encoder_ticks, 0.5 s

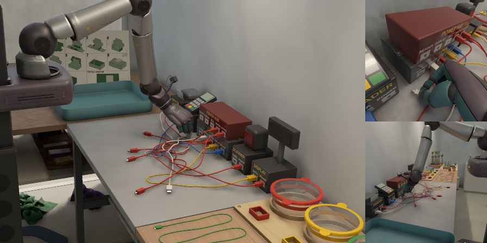R joints -3 71 14 94 62 -44 8, 616 51 29, 38 19 -91, 44 -90 -1, 0, tips 16 38 124, 17 49 125, 6 45 63, -10 42 56, -22 42 51. Torso joints 811. Base. Camera -230 -1652 799, 41 84 -36, 91 -42 4
2017,2857,2210,3113,2749,1547,2140,0,16,38,124,17,49,125,6,45,63,-10,42,56,-22,42,51,811,0,0,2048

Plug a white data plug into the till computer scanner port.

2010,2846,2213,3121,2765,1537,2138,7,15,27,124,15,66,125,6,44,70,-10,41,63,-21,39,57,811,0,0,2048
